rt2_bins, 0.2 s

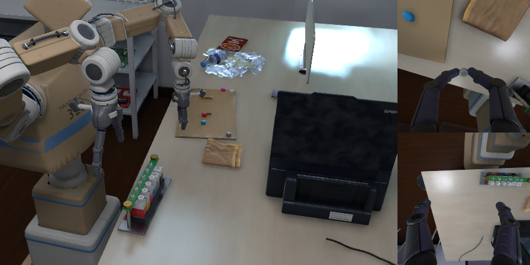R 280 -247 385, 0 0 -100, 0 100 0, 126, tips 0 -74 146, 0 74 147. L 295 364 104, 1 1 -100, 46 -89 0, 14, tips 0 15 147, 0 -15 147. Base. Camera 722 -1155 1094, -19 82 -55, 97 25 2

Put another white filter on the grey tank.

0 128 128 128 128 128 128 0 128 128 128 128 128 128 127 91 136 128 128 90 255 128 128 128 128 128 128 128 128 128
